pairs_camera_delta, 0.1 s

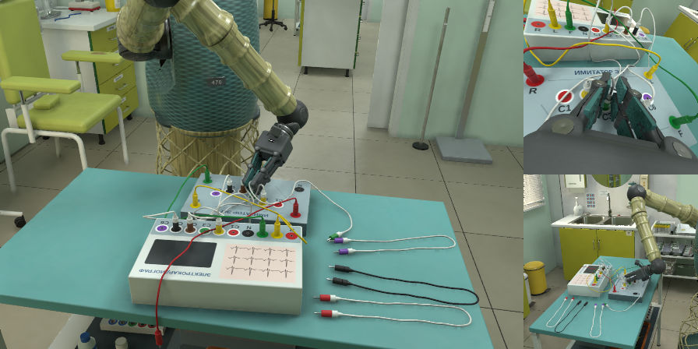R -22 22 1165, -46 80 -39, -85 -26 45, 12. Camera 664, 2 -88 -48

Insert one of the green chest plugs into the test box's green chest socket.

position x=+1 y=+1 z=+1 rotation rx=+0.1 ry=+0.1 rz=-0.3 grip=-12
